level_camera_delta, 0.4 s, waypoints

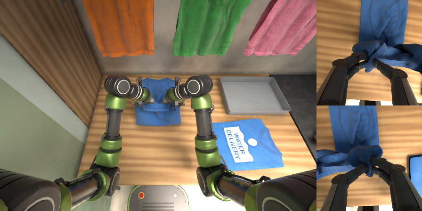R 75 634 417, 0 96 29, 100 0 0, 2, tips 0 -9 142, 12 9 144, -12 9 145. L -74 634 417, 0 96 29, 100 0 0, 4, tips 0 10 142, 12 -11 145, -12 -11 145. Base. Head 0 57. Camera 860, 0 84 54, 100 0 0

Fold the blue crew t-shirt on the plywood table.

R499518565504500500498t500515493i500487494m500486494 L500518565503500500496t500485493i500513495m500513495 B500500500
